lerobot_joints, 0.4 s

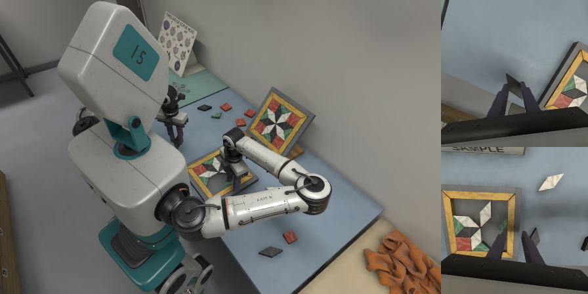R joints 97 42 -98 127 -88 84 105, 340 -141 71, 0 0 -100, -35 -94 0, 40. L joints 105 55 -108 126 94 -80 90, 359 214 71, 0 0 -100, 35 -94 0, 34. Torso joints 360. Camera -119 -499 927, 50 45 -74, 66 -75 -2
{"right_j1.pos": 96.8, "right_j2.pos": 42.5, "right_j3.pos": -98.4, "right_j4.pos": 127.2, "right_j5.pos": -88.2, "right_j6.pos": 84.0, "right_j7.pos": 104.6, "right_grip.pos": 31, "left_j1.pos": 105.0, "left_j2.pos": 55.0, "left_j3.pos": -108.1, "left_j4.pos": 126.5, "left_j5.pos": 93.5, "left_j6.pos": -80.5, "left_j7.pos": 90.2, "left_grip.pos": 26, "t1.pos": 360.1}

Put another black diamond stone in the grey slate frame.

{"right_j1.pos": 96.8, "right_j2.pos": 42.7, "right_j3.pos": -98.4, "right_j4.pos": 127.2, "right_j5.pos": -88.2, "right_j6.pos": 84.0, "right_j7.pos": 104.4, "right_grip.pos": 31, "left_j1.pos": 105.0, "left_j2.pos": 54.9, "left_j3.pos": -108.1, "left_j4.pos": 126.5, "left_j5.pos": 93.5, "left_j6.pos": -80.5, "left_j7.pos": 90.4, "left_grip.pos": 22, "t1.pos": 360.1}
